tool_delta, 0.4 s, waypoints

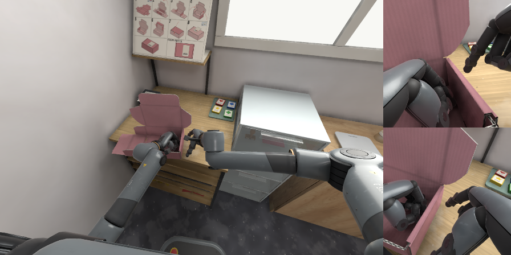R -9 569 417, -41 91 1, 8 3 100, 68, tips 21 -11 122, 29 104 124, 6 44 75, -13 40 67. L -68 614 457, 55 81 20, -2 26 -97, 0, tips 24 -44 81, 23 -39 120, 6 -44 75, -13 -40 67. Base. Camera 1377, 0 73 68, 100 0 0

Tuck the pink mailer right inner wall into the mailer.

R512477462514487477502t496498500i500501500m500499501r500500500 L496505510499502501500t500500500i500504497m500500500r500500500 B500500500
